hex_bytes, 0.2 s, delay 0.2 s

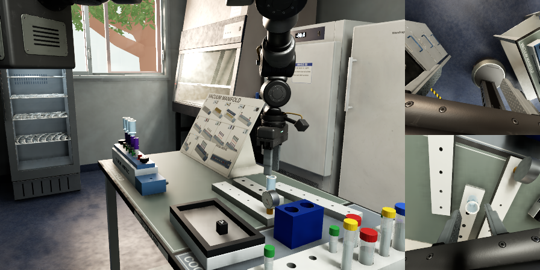R 192 264 845, 0 100 0, -55 0 -83, 43. L -721 -90 1264, 0 100 0, 96 0 -29, 110. Base. Camera 362, 0 20 98, 100 0 0

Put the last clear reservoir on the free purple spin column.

7FE7FD8DB8008008009B0800800800800800800000800800800
